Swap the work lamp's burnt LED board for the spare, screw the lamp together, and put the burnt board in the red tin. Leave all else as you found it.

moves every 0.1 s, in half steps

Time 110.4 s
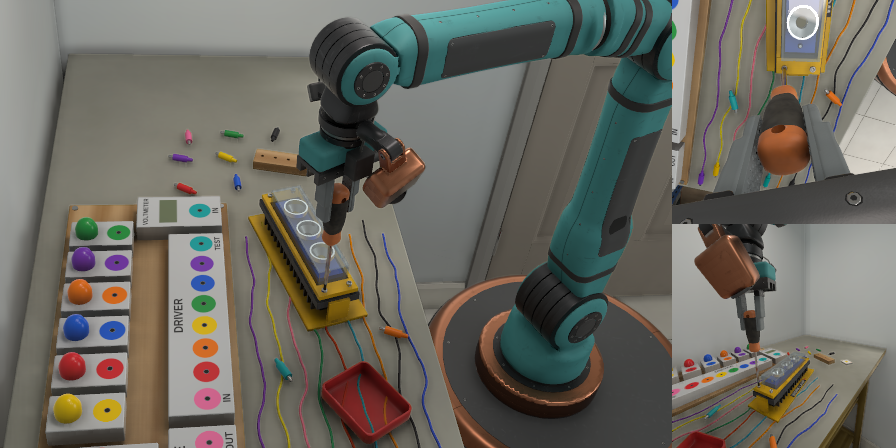C540 R518688475500600500571500571030

R504500502501362502500
R503500503500362500500
R503500503500360500500
R503500503500368500500
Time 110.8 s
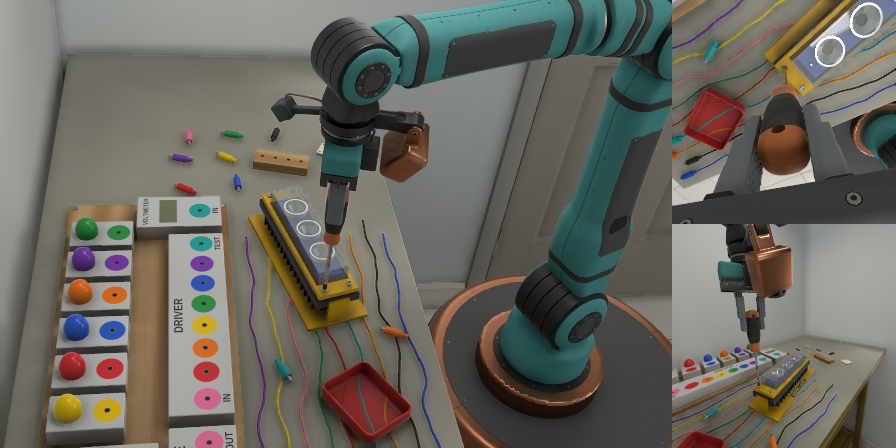C540 R519688475500600500499500600030

R503500503501406502500
R501500502500448500500
hold
hold
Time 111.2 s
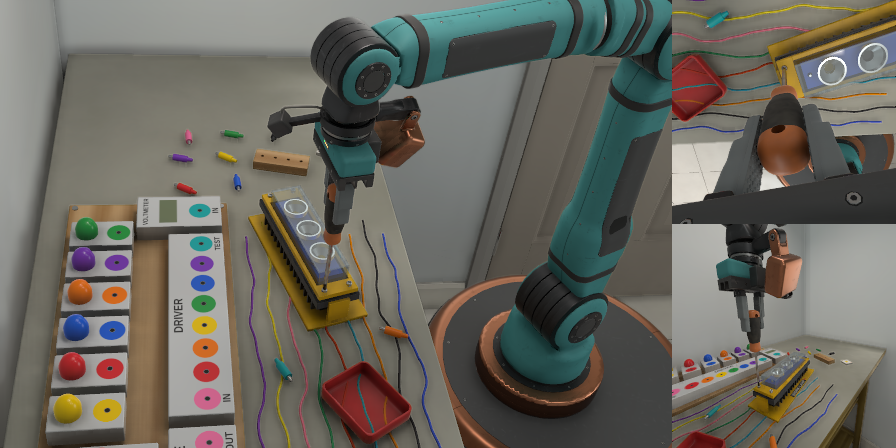C540 R519688475501600500468500595030

hold
hold
R503492503498516501500
R503486500498536501500
R503484500501574502500
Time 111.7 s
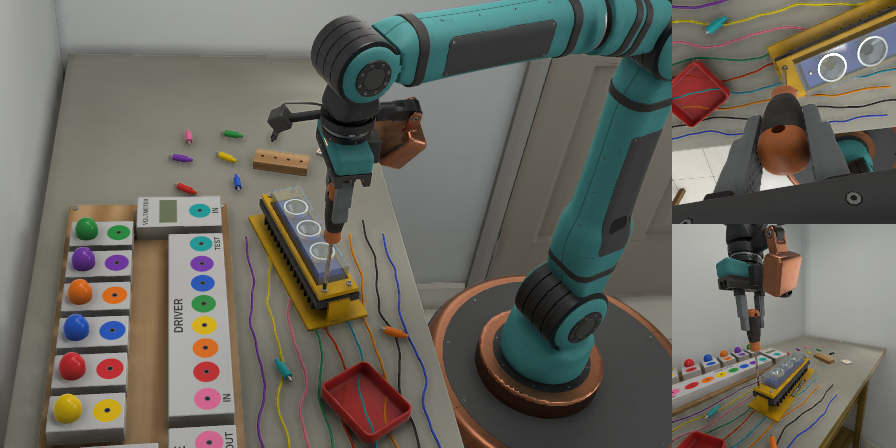C540 R519687475500600500480500598030

R503488500501606502500
R500496500500630500500
R498498501498640501500
R498498501497642500500
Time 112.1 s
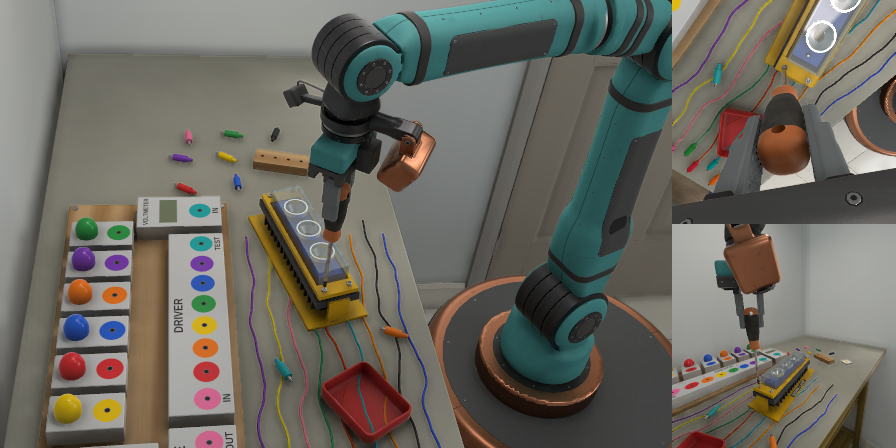C540 R518686475500600500551500586030

R500496503500642500500
R500496503500642500500
R500498503500642500500
R500498503498642501500
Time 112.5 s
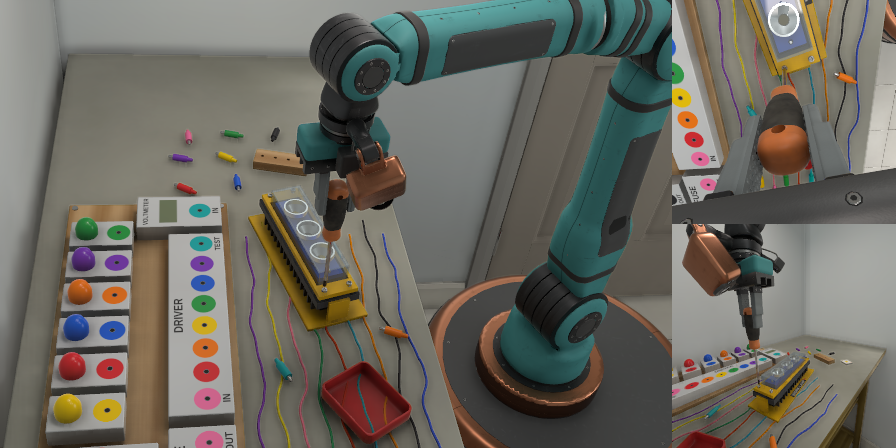C540 R518686475500600500598500521030

R500498503498642501500
R500498503498644501500
R503498503500644500500
R503498503500642500500
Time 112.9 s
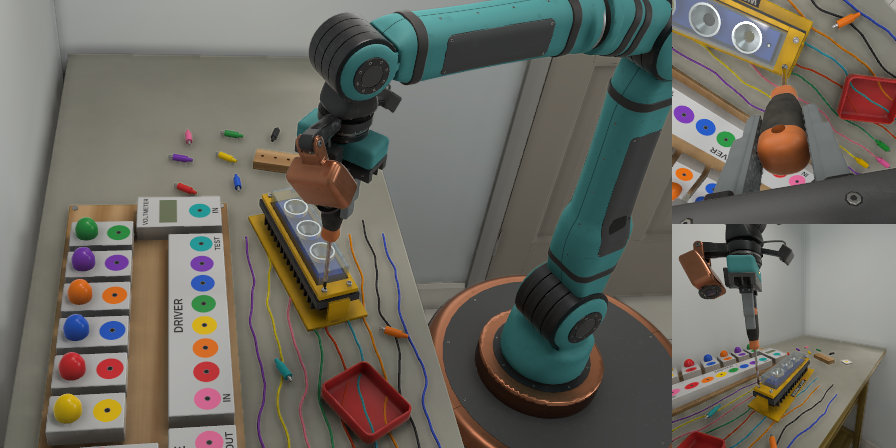C540 R518687475500600500581500441030

R503496503500642500500
R501496504500642500500
R501498504500642500500
R504498505500642500500
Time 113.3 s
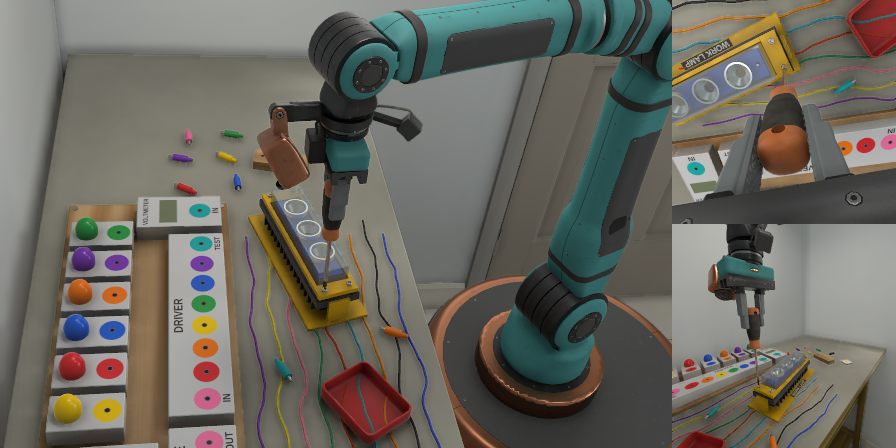C540 R518687476500600500511500401030

R504498505501642502500
R505496503501644502500
R504498502500644500500
R504498502500644500500
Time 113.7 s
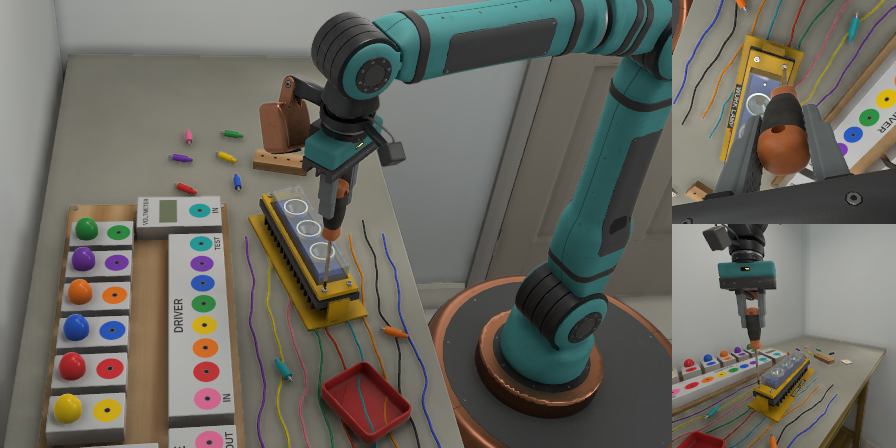C540 R518687476500600500434500425030

R504500502500636500500
R504504502500602500500
R503508500
R501508502500484500500
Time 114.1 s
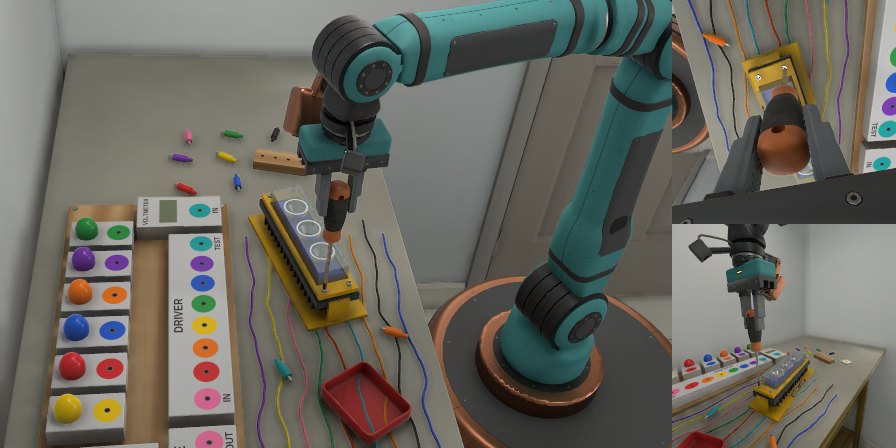C540 R518688476500600500405500470030

R498502501500424500500
R498500501500384500500
R498500501500368500500
R500500500500362500500
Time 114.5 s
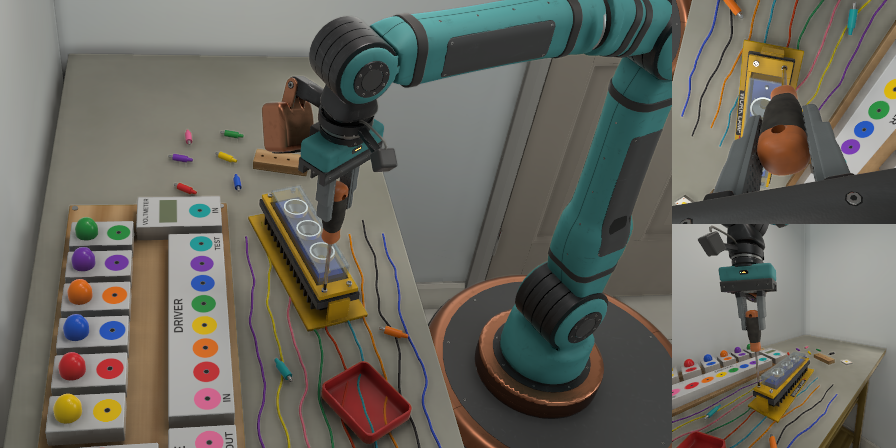C540 R518688476500600500440500420030

R501500502500362500500
R501500502500362500500
R501500502500362500500
R501500502500360500500
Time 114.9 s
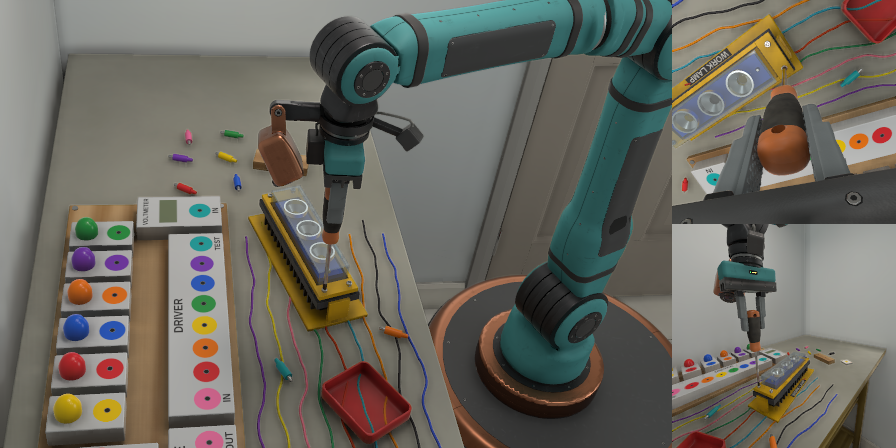C540 R518688476500600500516500401030

R500500500500360500500
R502500499500362500500
R502500499500362500500
R503500500500362500500
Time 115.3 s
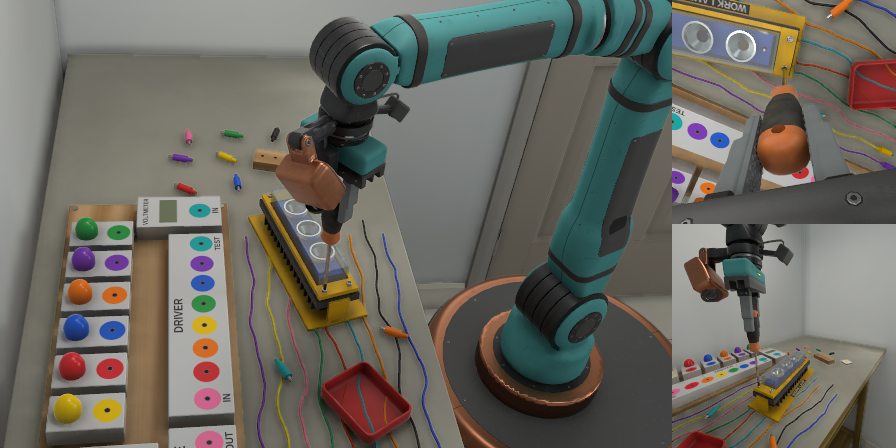C540 R518688475500600500582500443030

R503500500500362500500
R503500500500362500500
R503500500500362500500
R503500500500362500500
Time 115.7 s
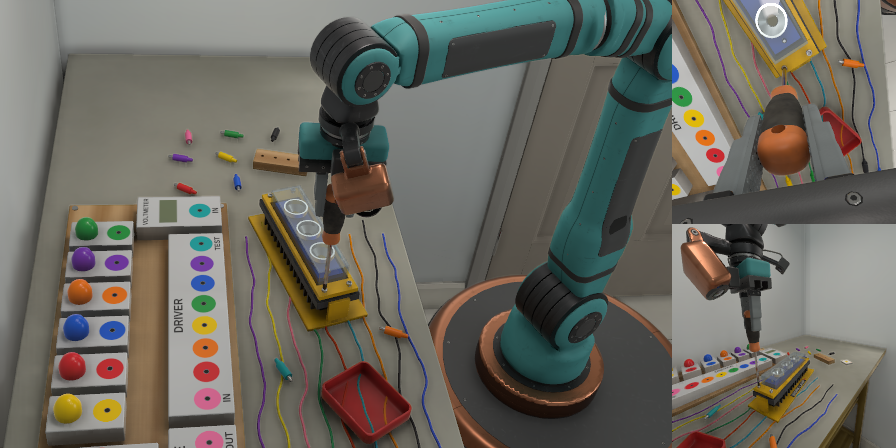C540 R518688475500600500598500518030

R504500502500360500500
R504500502500360500500
R503500503500360500500
R503500503500362500500
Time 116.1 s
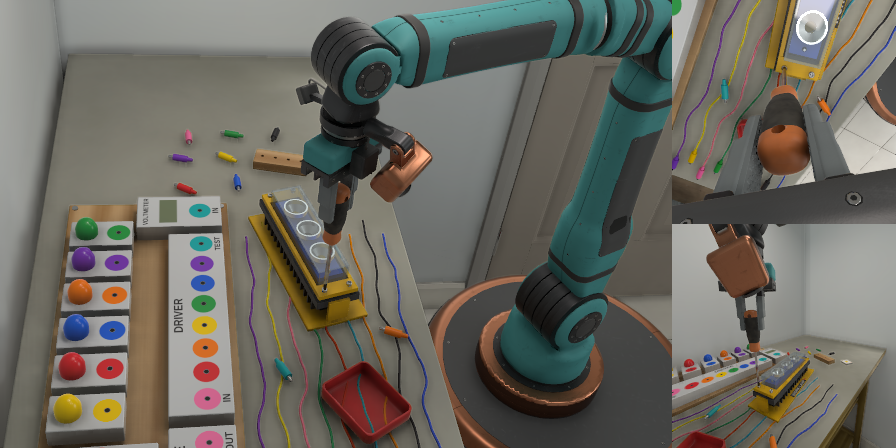C540 R518688475500600500555500583030

R503500503501362502500
R503500503501362502500
R503500503501370502500
R501500502501406502500
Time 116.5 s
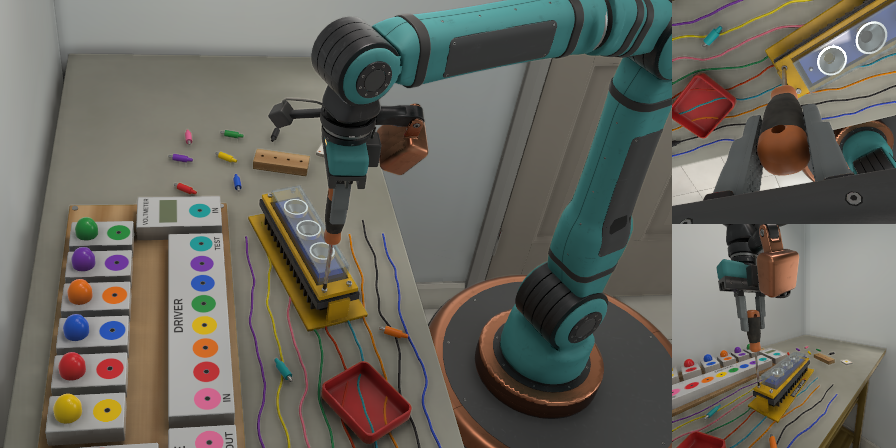C540 R519688475500600500482500598030

R501500502
hold
R501500502500494500500
hold
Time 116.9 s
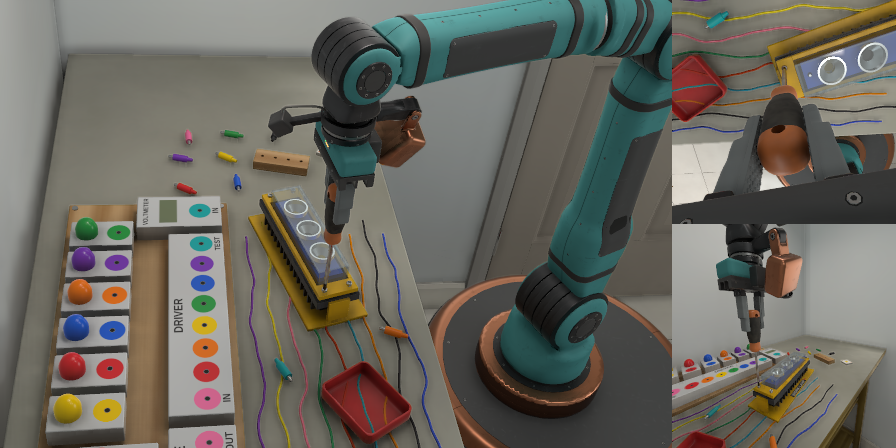C540 R519688475500600500468500595030

hold
hold
R501492502500514500500
R501486502500536500500
R503484500500574500500
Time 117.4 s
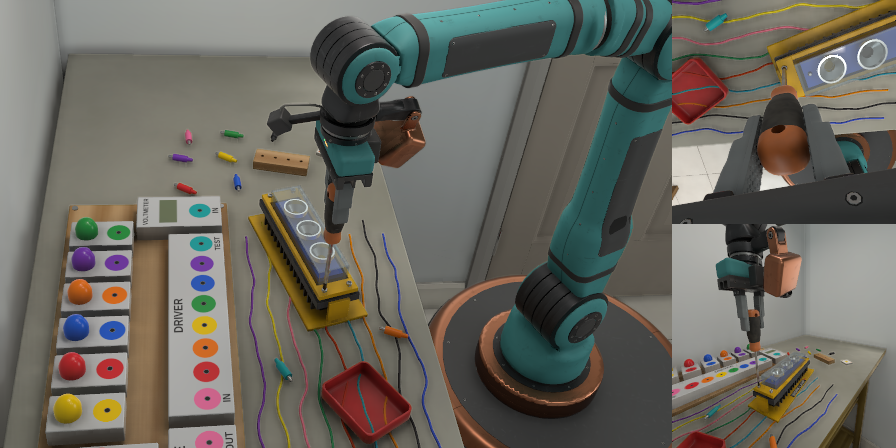C540 R518687475501600500475500597030

R503488500500606503500
R503494500500630503500
R500498500498640501500
R498498501499642498500
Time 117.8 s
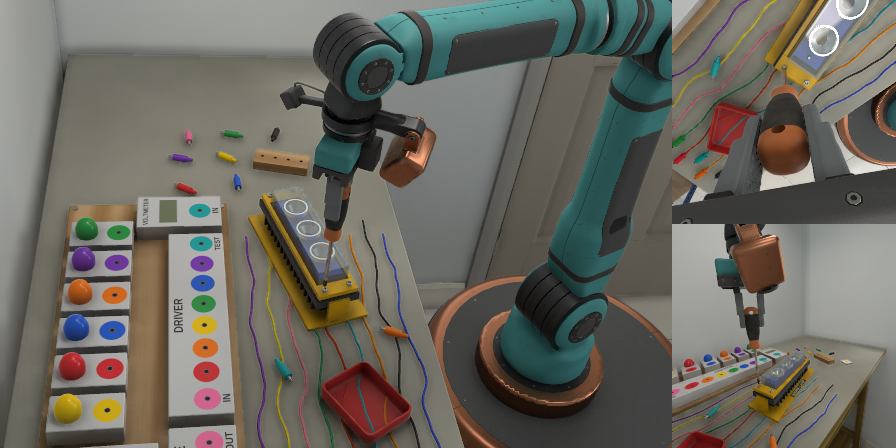C540 R519686475500600500541500591030

R498498501499642498500
R500498503500642500500
R500498503500642500500
R500498503498642501500
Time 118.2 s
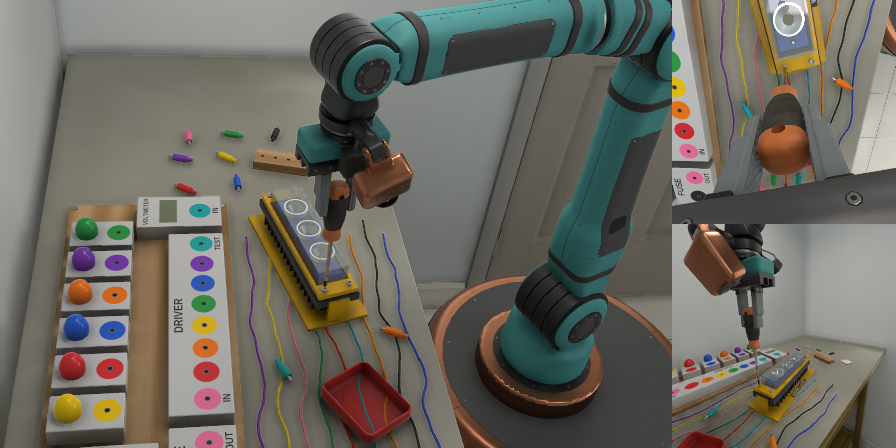C540 R518686475500600500595500531030

R500498503498642501500
R500496503500642500500
R501496504500642500500
R501496504500644500500
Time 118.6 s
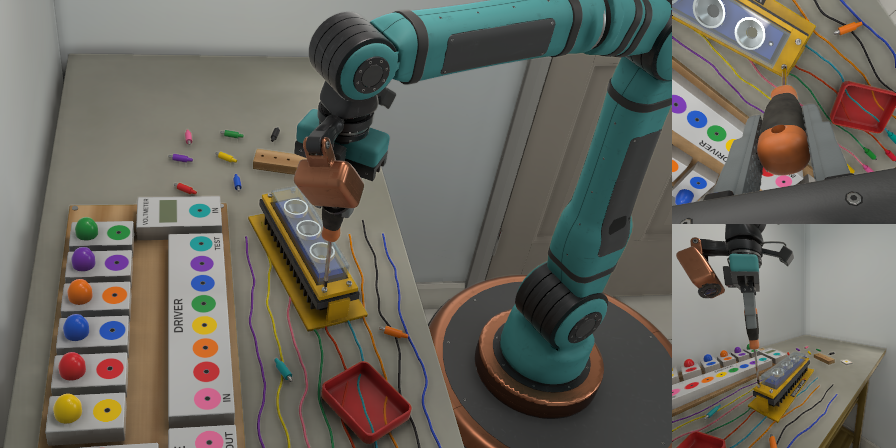C540 R518686475500600500587499450030

R501498504501644502500
R504498505501642502500
R503498503500642500500
R504498505500642500500
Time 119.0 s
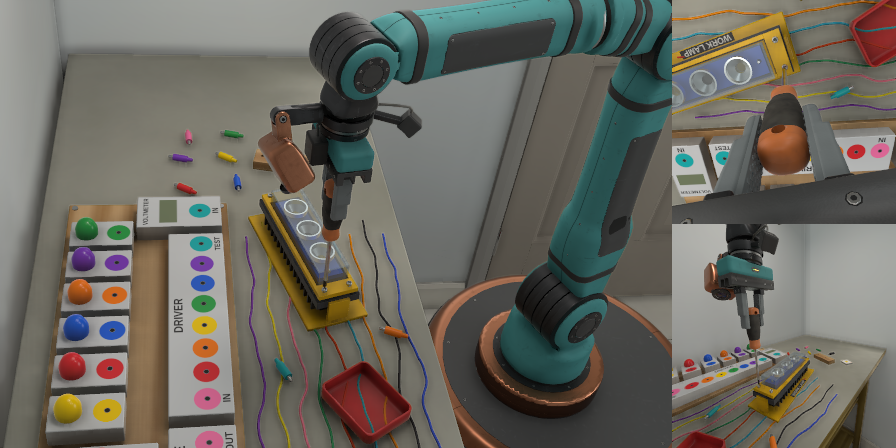C540 R518686476500600500522500402030

R504498505500644500500
R505498503500642500500
R504496502500642500500
R504496502500642500500
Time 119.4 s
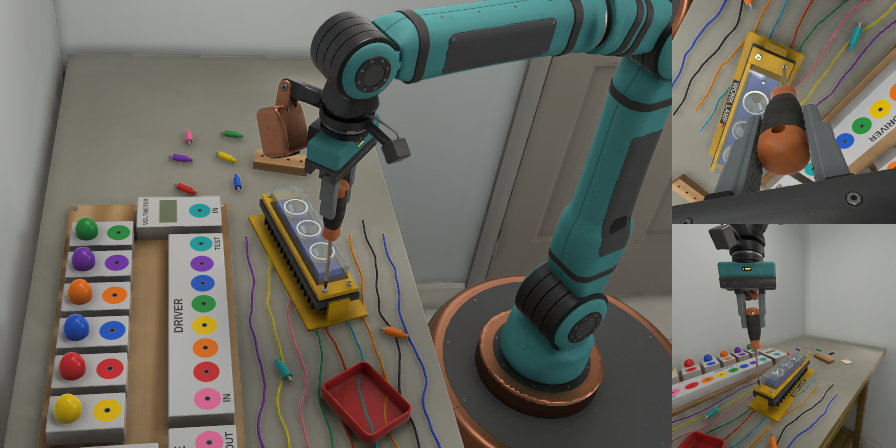C540 R518686476500600500442500418030

R504498502500636500500
R504504502500604500500
R503510500
R501508502502484499500
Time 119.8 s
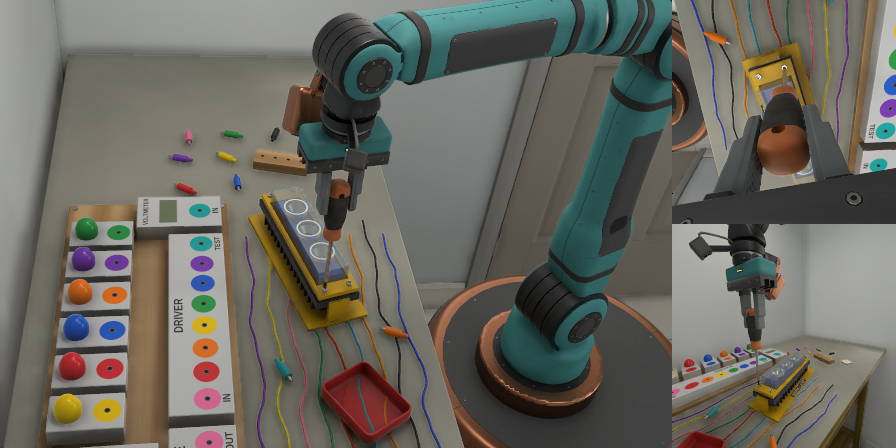C540 R518687476500600500405500470030

R498504501500424500500
R498500501500382500500
R500500503500368500500
R500500500500362500500
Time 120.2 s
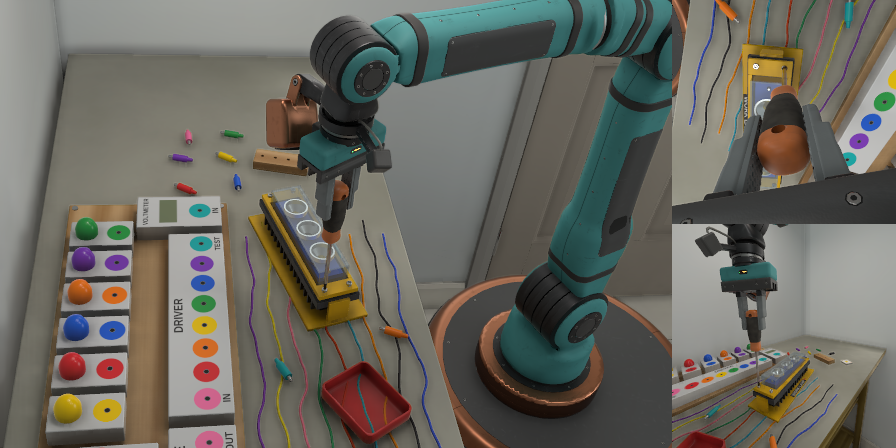C540 R518688476500600500433500426030

R500500500500362500500
R500500500500362500500
R500500500500362500500
R501500502500362500500
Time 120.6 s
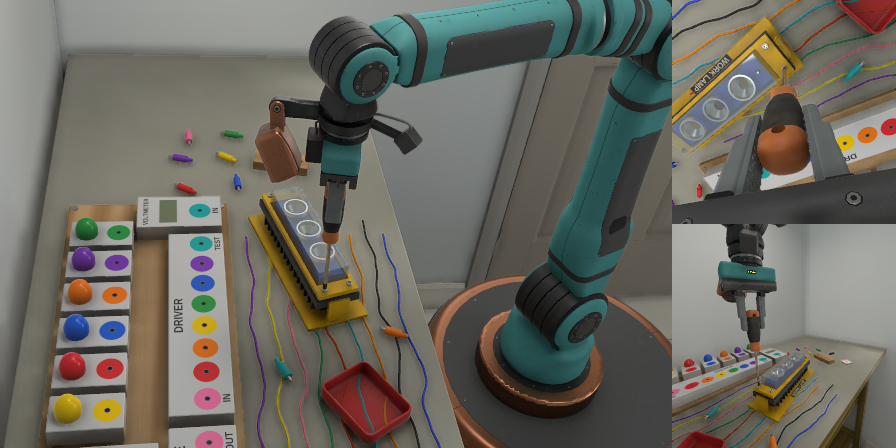C540 R518688476500600500496500400030

R503500500500362500500
R503500500500362500500
R503500500500360500500
R501500502500360500500
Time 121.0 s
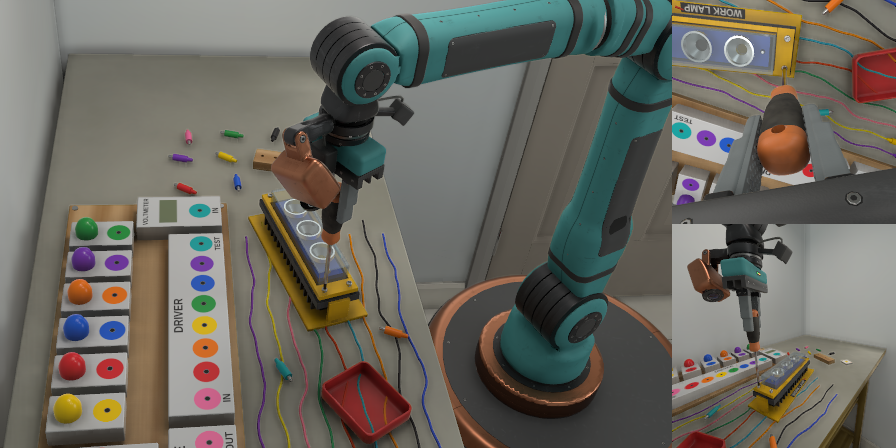C540 R518688475500600500576500435030

R501500502500362500500
R503500500500362500500
R503500500500362500500
R503500500500360500500
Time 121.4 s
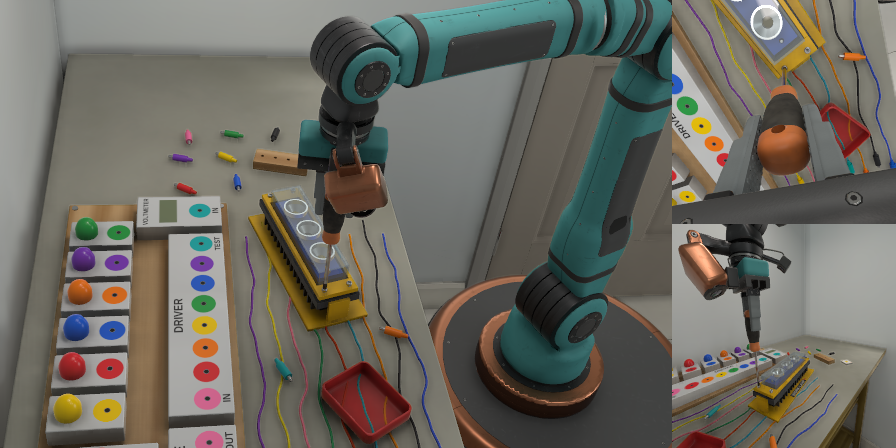C540 R518688475500600500600500508030

R503500500500362500500
R504500502500362500500
R504500502501362502500
R504500502500360500500
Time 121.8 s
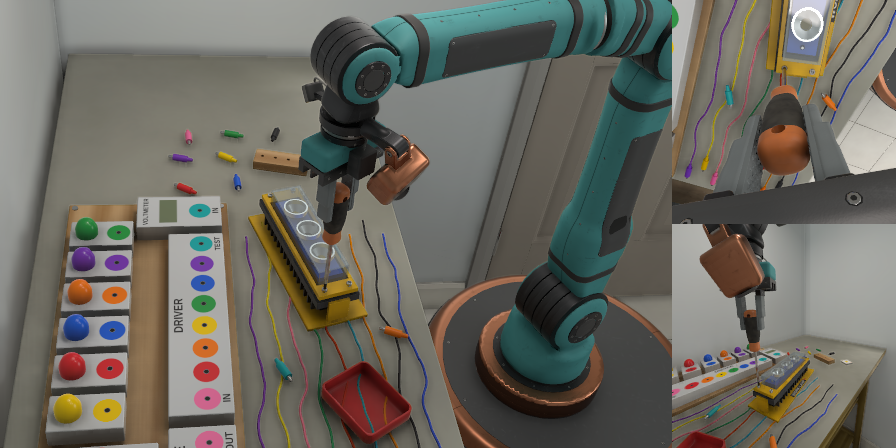C540 R518688475500600500564500577030

R503500503500362500500
R503500503500362500500
R503500503500370500500
R503500503501406502500
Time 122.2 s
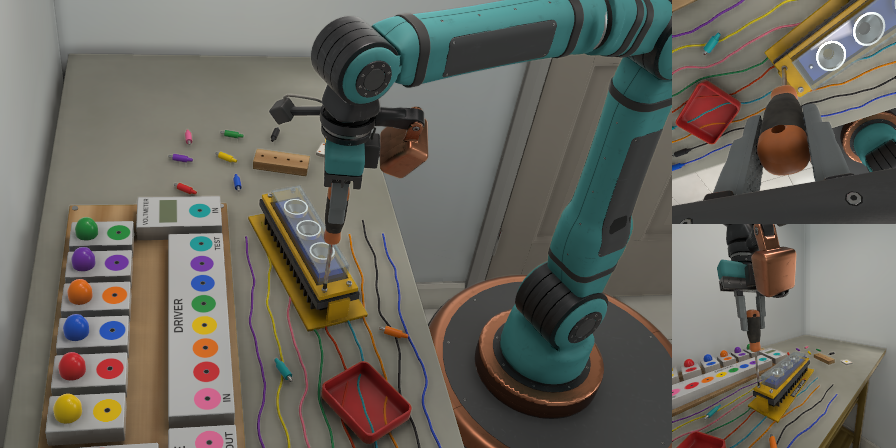C540 R519688475500600500490500600030

R501500502501448502500
hold
R501500502
hold
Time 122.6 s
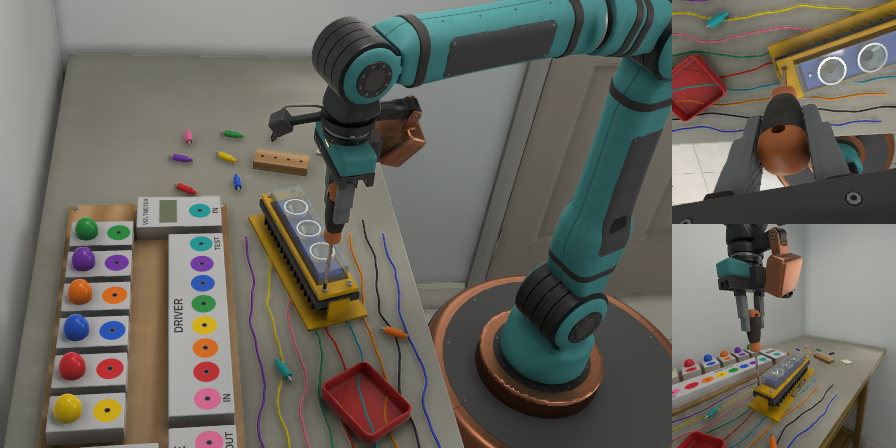C540 R519688475500600500468500595030

hold
R501492502500514500500
R501486502500534500500
R501484502500572500500
R503488500500606500500
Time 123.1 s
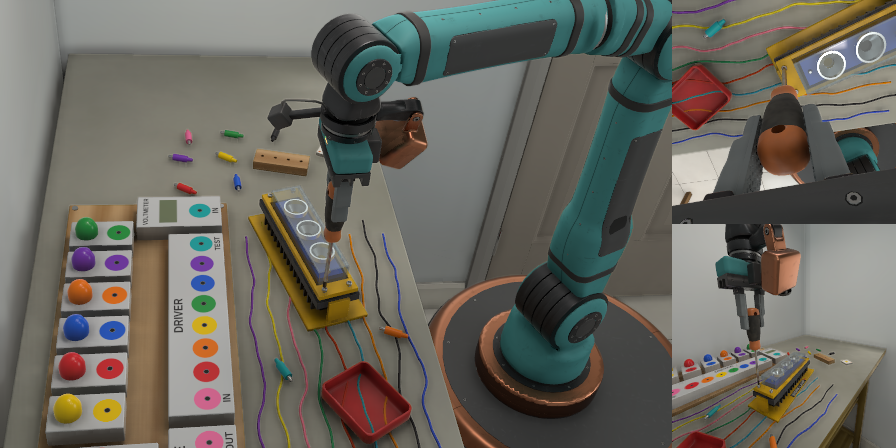C540 R518687475500600500479500598030

R500494500500630500500
R500498500500640500500
R498498501498642501500
R501498502498642501500
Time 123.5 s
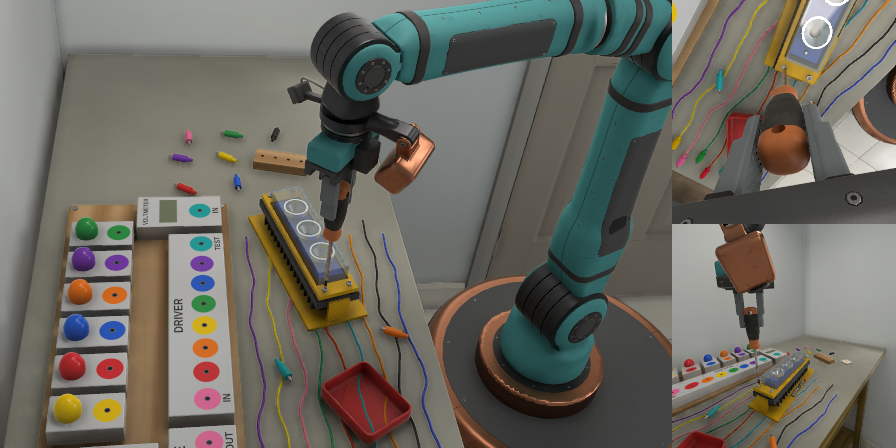C540 R518686475500600500559499581030

R500496503498642501500
R500498503500644500500
R500498503500644500500
R500498503500642500500
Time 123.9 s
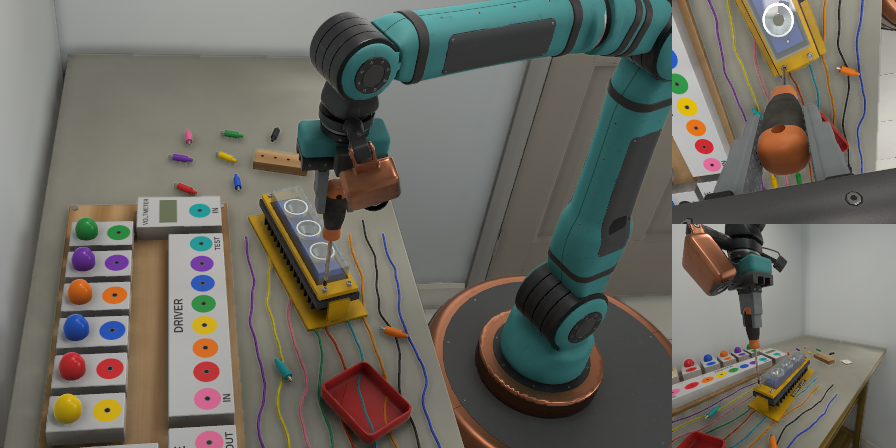C540 R518686475500600500599500510030

R500496503498642501500
R500496503498642501500
R501498504500642500500
R503498503500642500500
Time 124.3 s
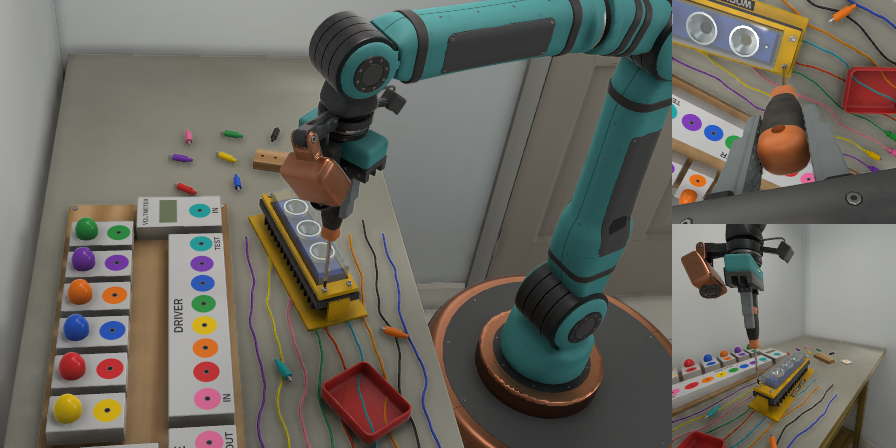C540 R518686475500600500575500433030

R504498505500642500500
R504498505501644502500
R504498505500644500500
R503498503500642500500
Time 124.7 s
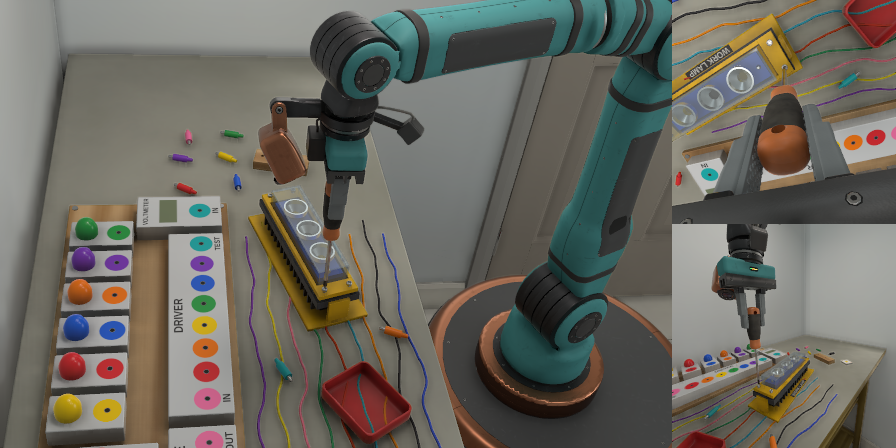C540 R518686476500600500501500400030

R503498503500642500500
R504496502500642500500
R504496502500644500500
R504498502500636500500
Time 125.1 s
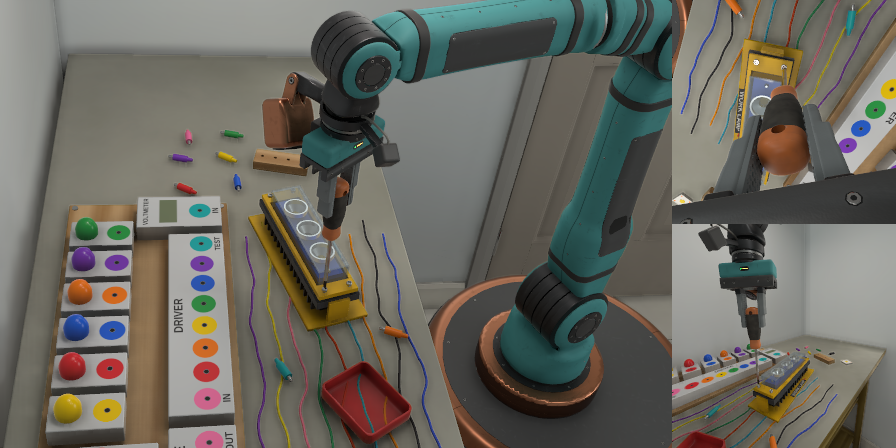C540 R518686476500600500426499432030

R504504502502602499500
R504510502
R501508502500484500500
R501504502500422500500
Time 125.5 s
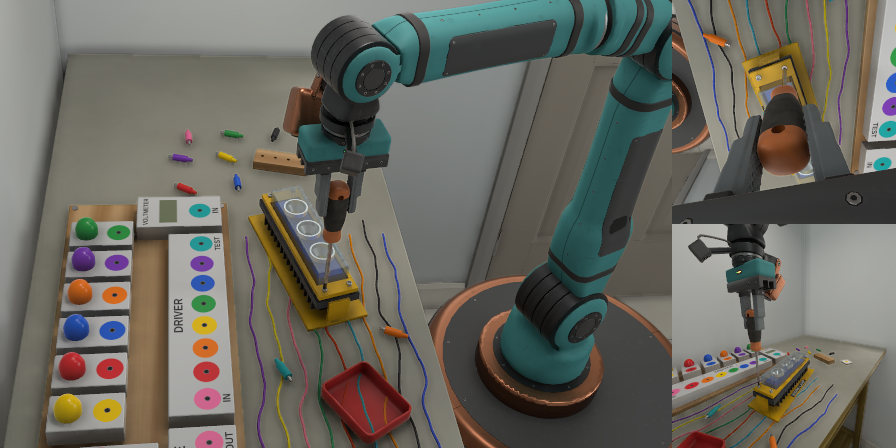C540 R518688476500600500406500467030

R500500503500380500500
R498500501500364500500
R498500501500360500500
R500500500500360500500
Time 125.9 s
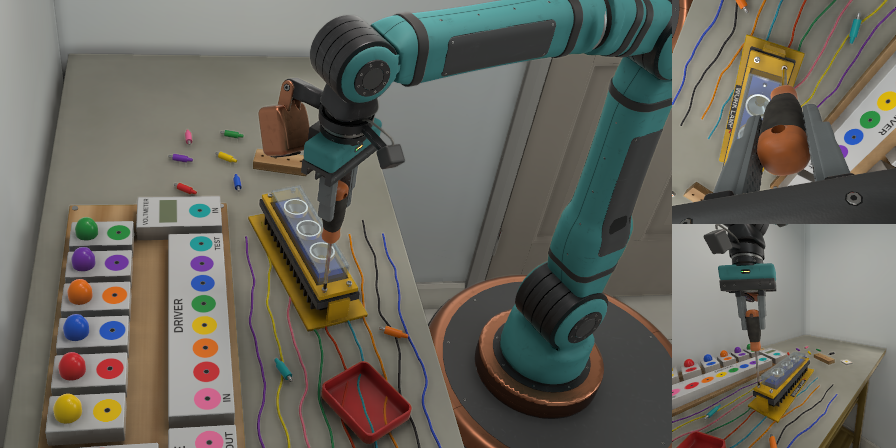C540 R518688476500600500451500413030

R500500500500358500500
R500500500500358500500
R502500499500358500500
R502500499500360500500
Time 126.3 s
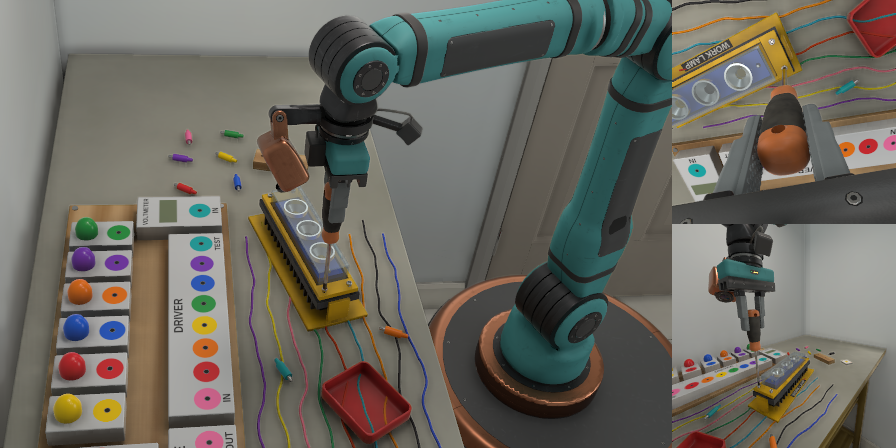C540 R518688476500600500530500405030

R503500500500360500500
R503500500500358500500
R503500500500358500500
R503500500500358500500
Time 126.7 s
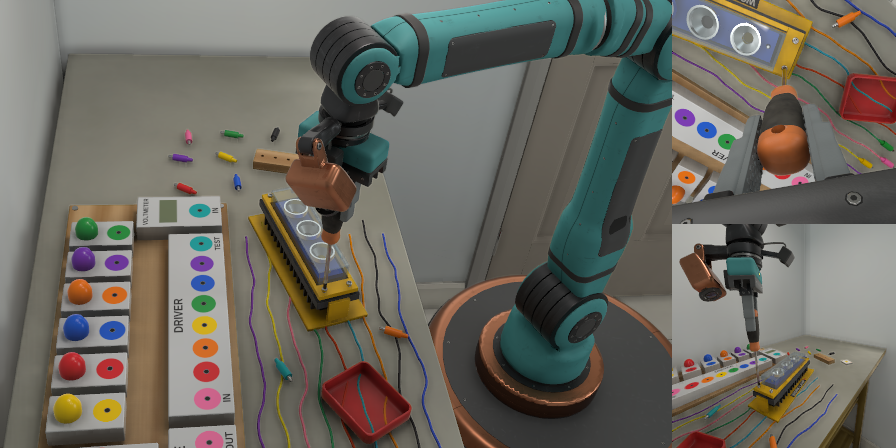C540 R518688475500600500590500457030

R503500500500360500500
R503500500500366500500
R501500502500404500500
R501500502
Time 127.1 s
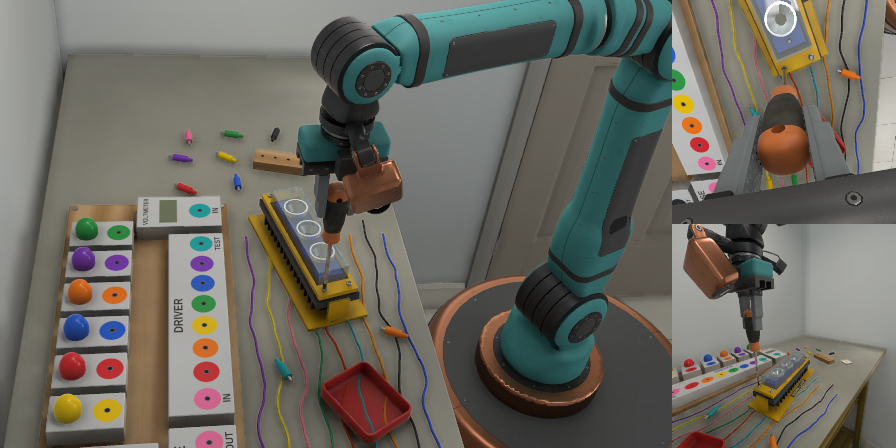C540 R518688475500600500595500531030

R501500502502482499500
hold
hold
hold
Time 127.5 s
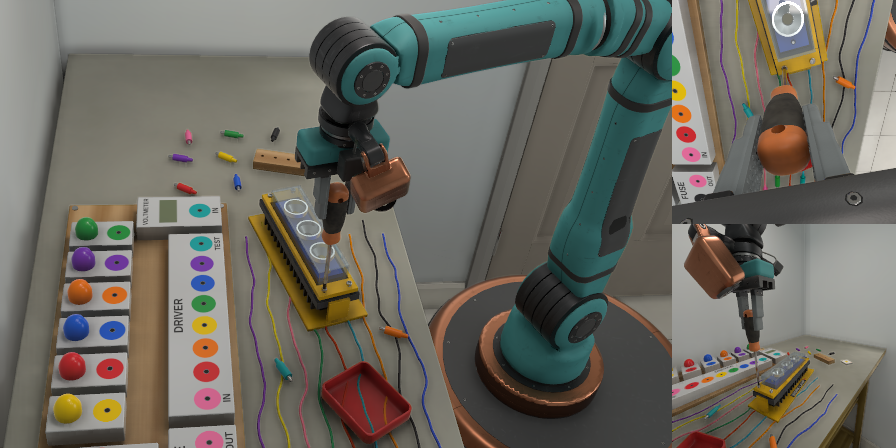C540 R518688475500600500593500538030

R503472503500506500500
R501446507500514500500
R492424528500528500500
R478426554500540500500
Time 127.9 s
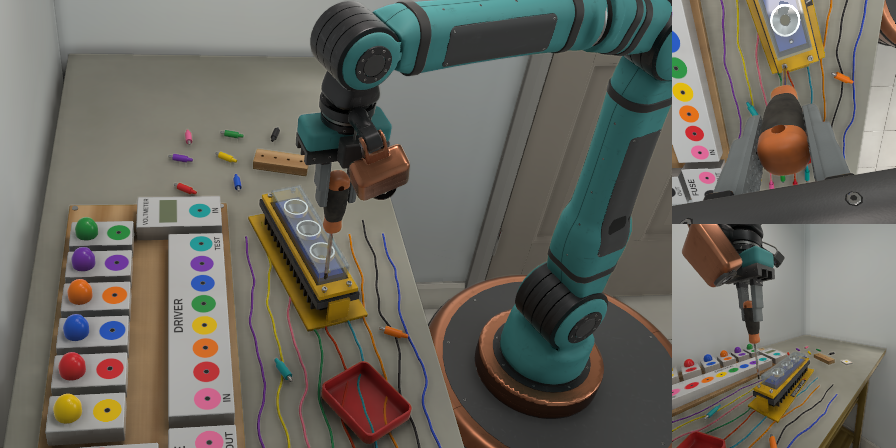C540 R518681476500600500595500531030

R462450588500548500500
R451476614500550500500
R445494629501550502500
R443500633501550502500
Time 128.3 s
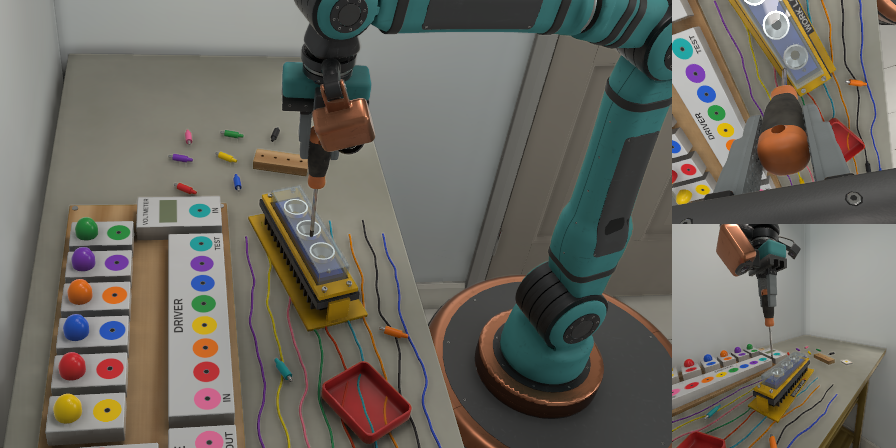C540 R510675492501600499600499504030

R443502633501550502500
R443502633501550502500
R443504633501550502500
R447508628503550500500
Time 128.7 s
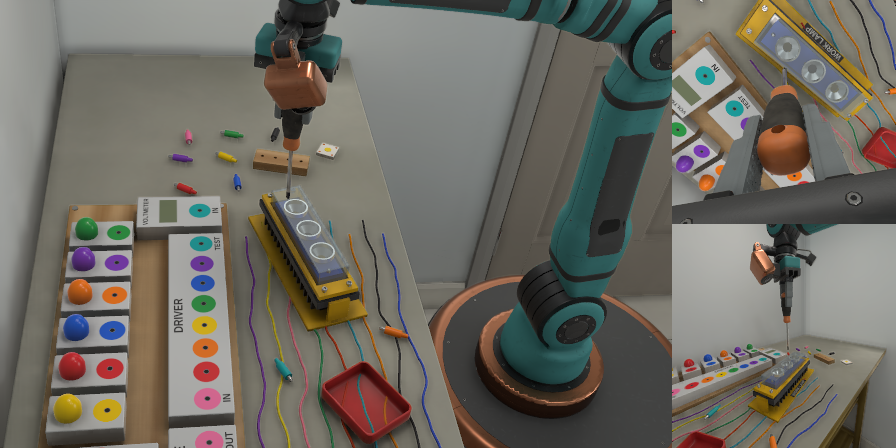C540 R500676514500600499597500475030

R459522599503550500500
R474534565503554500500
R489530530501578502500
R498516513501604502500
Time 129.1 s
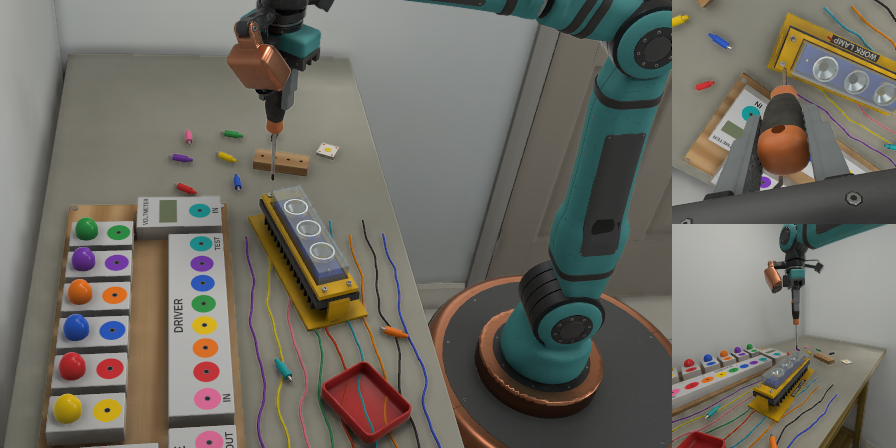C540 R494680527501600500586500450030

R501504504501626502500
R501500502500634500500
R501498502500636500500
R504498502500636500500
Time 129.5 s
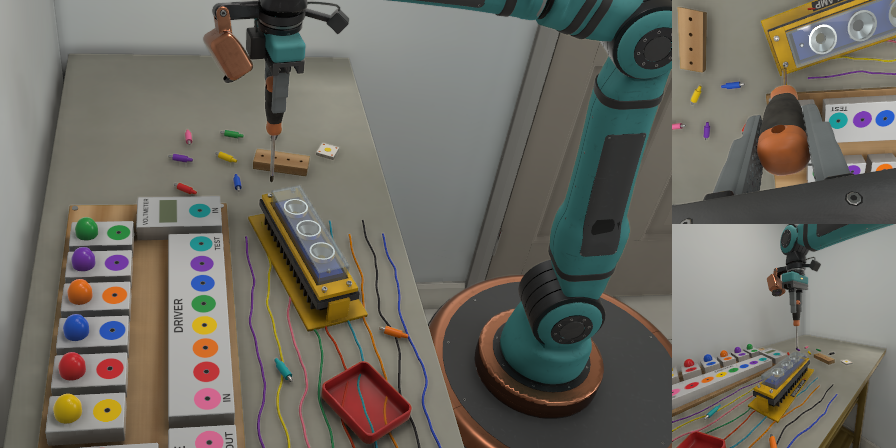C540 R494681528500600500532500405030

R504498502501636502500
R504498502501638502500
R504496502501638502500
R506496500500638500500
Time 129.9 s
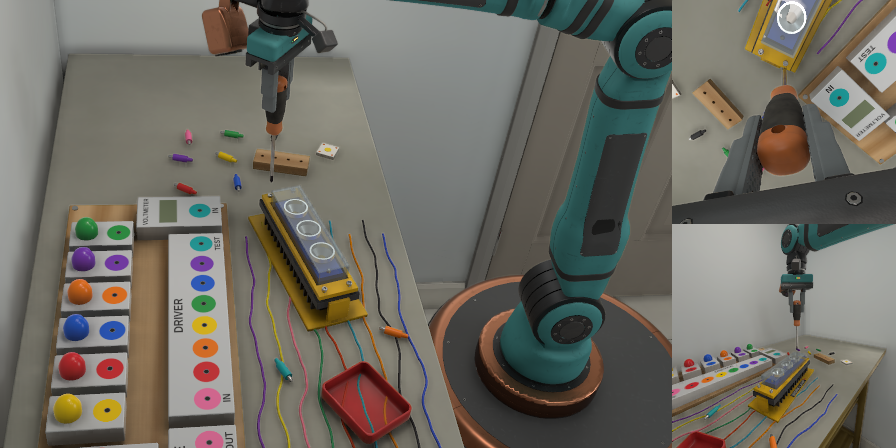C540 R494681529500600500446500416030

R506498500500636500500
R504498499500636500500
R504498499500636500500
R504496499500630500500
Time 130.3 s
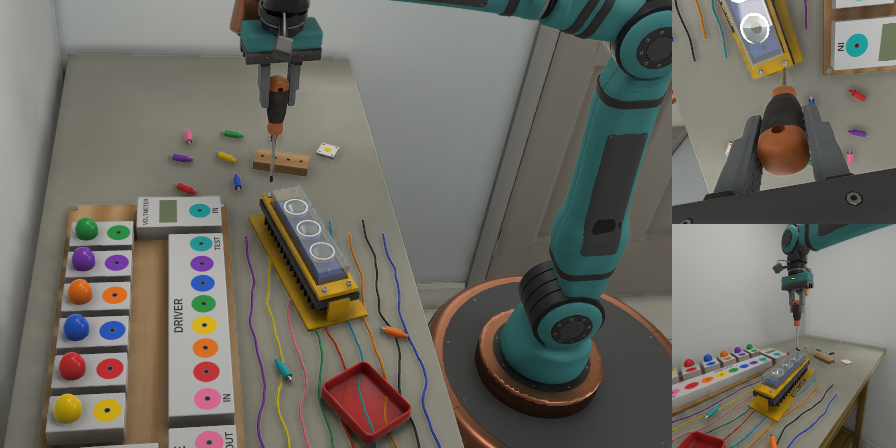C540 R495681529500600500402500480030

R504496499500594500500
hold
hold
R502498499500504500500
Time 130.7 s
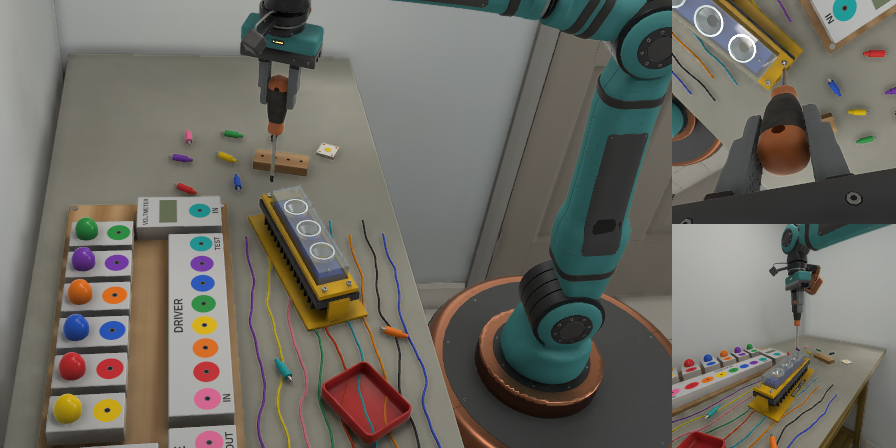C540 R495681528500600500402500521030

hold
hold
hold
R503512500
R502524499
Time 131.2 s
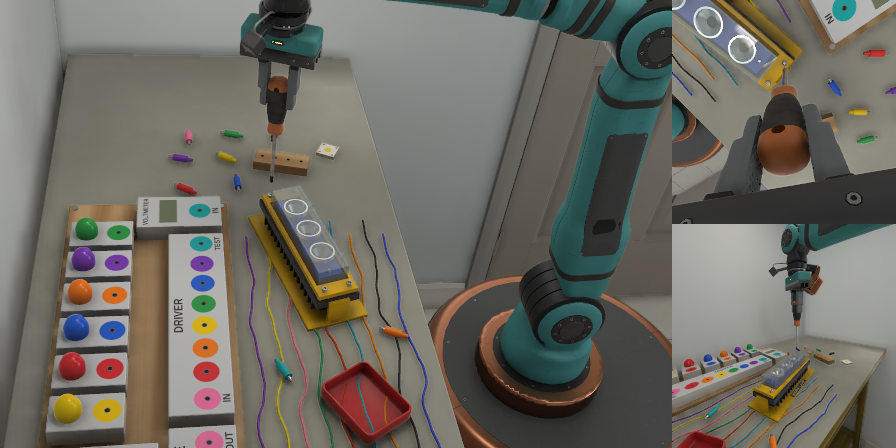C540 R495682528500600500402500522030

R502530499
R502526499
R501522502
R501518502500498500500
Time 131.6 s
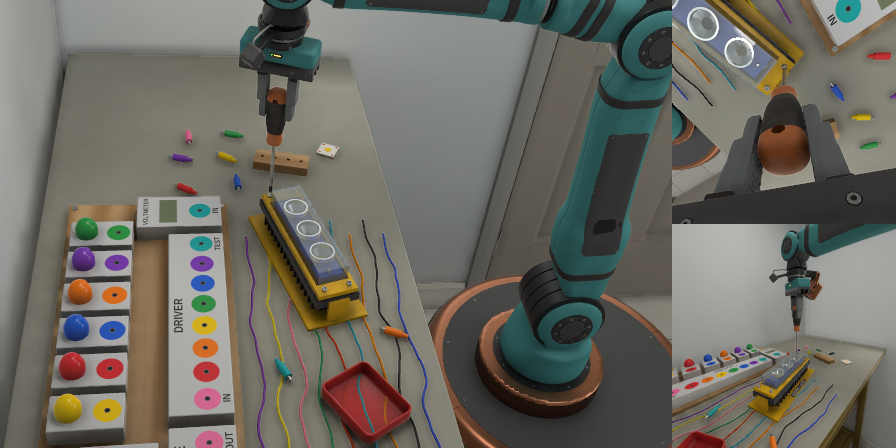C540 R495687528500600500402500522030

R501510502500488500500
R503504500500468500500
R501500502500434500500
R501500502500400500500
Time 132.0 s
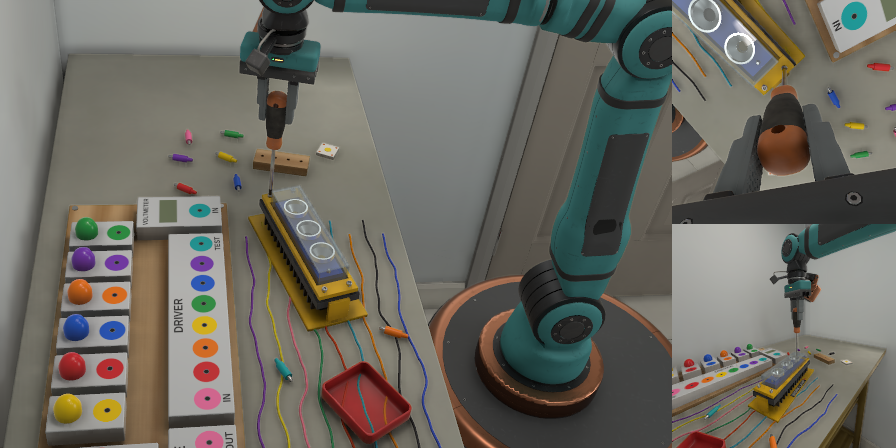C540 R495688528500600500400500506030

R500500500500376500500
R500500500500368500500
R500500500500364500500
R500500500500364500500
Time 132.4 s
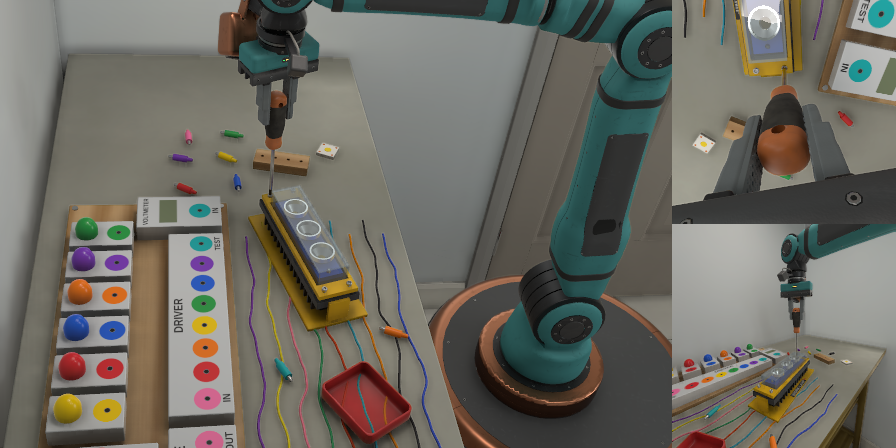C540 R494688528500600500422500438030

R500500500500364500500
R500500500500364500500
R500500500500364500500
R502500499500364500500
